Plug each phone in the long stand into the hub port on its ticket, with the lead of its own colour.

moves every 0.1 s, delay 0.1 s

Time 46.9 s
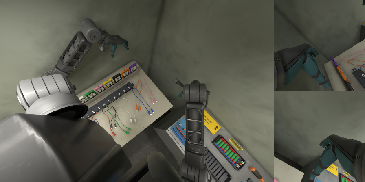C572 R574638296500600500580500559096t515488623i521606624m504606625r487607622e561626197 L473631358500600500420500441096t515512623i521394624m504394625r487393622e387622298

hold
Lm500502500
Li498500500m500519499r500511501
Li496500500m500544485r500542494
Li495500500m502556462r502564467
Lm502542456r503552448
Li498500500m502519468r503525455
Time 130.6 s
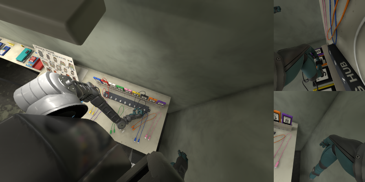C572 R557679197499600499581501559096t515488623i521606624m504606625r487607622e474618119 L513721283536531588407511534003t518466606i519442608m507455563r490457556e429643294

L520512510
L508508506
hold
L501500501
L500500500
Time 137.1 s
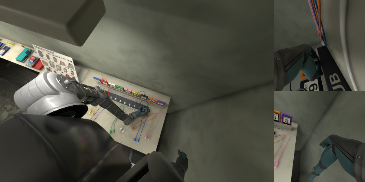C572 R557679197499600499581501559096t515488623i521606624m504606625r487607622e474618119 L521731286540528587409508540001t516465605i518441608m507455563r490457556e436645289

hold
hold
hold
L493506501500499502500
L493506501498497503500
L493506501499500502500
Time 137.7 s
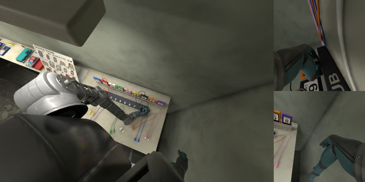C572 R557679197499600499581501559096t515488623i521606624m504606625r487607622e474618119 L521731286540529587409508540001t515465605i518441608m507455563r490457556e436645289

L492507500503505500500
L492506500504505500500
L493506500501500501500
L493506501
L493506501500499502500
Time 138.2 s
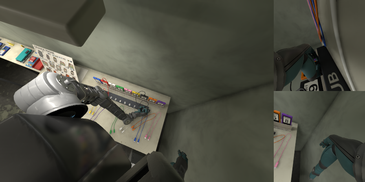C572 R557679197499600499581501559096t515488623i521606624m504606625r487607622e474618119 L521731286542528586409508542001t515465605i518441608m507455563r490457556e436645289

hold
hold
L497501500500500501500t503486493i503516491
L497501501t501497498i501505498
L496502502501500501500t500501500i500499500
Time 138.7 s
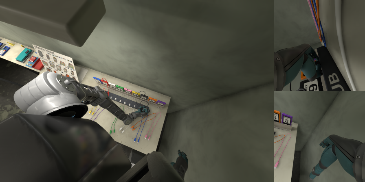C572 R557679197499600499581501559096t515488623i521606624m504606625r487607622e474618119 L521731286542529586409508541002t516465605i519441609m507455563r490457556e436645290

L496502502t499504501i499497500
L496500500
L496499499t500503500i500500499
Lt500499499
L499499499i500503498
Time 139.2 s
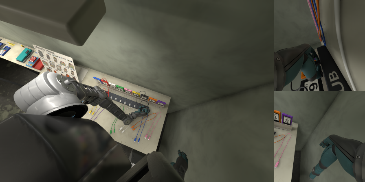C572 R557679197499600499581501559096t515488623i521606624m504606625r487607622e474618119 L520731286541528587409507541009t515469606i517435610m507455563r490457556e435644290

hold
Li501504498
L498500499i501504498
L497499496
L495497492i501505498
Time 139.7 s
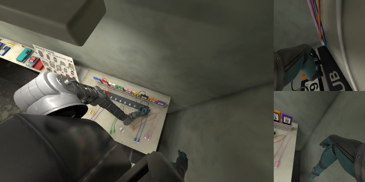C572 R557679197499600499581501559096t515488623i521606624m504606625r487607622e474618119 L520730285541528587409507541006t515467605i518436609m507455563r490457556e435644290

L491494487499500500500
L489492484496499500500
L488491484491497501500t501501500i500500499m500501502r500501502
L489490484486495501500t501506501i499493500m500501506r500502506
L488489485483494501500t502506502m500502507r500503506
